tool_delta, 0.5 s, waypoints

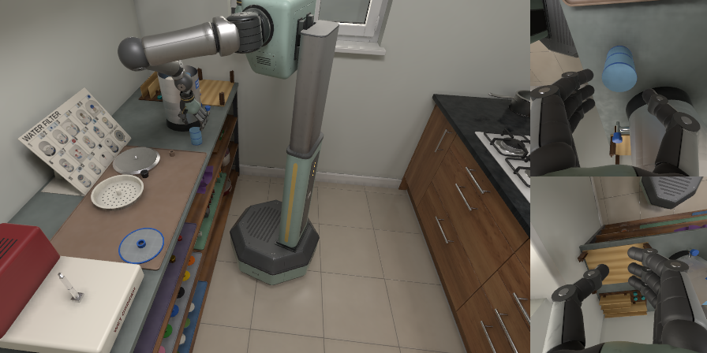R -107 501 1762, 0 100 1, -17 1 -99, 25, tips 0 -23 145, 23 21 147, 0 21 146, -23 20 146. L -317 774 1264, 4 98 19, -97 0 23, 67, tips 0 43 145, 23 -41 147, 0 -41 147, -23 -42 146. Base. Camera 1723, 2 66 75, 100 -3 0

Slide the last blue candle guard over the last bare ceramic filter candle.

R500500500500500500499t500500500i500500500m500500500r500500500 L511500541500500500501t500500500i500500500m500500500r500500500 B500500500
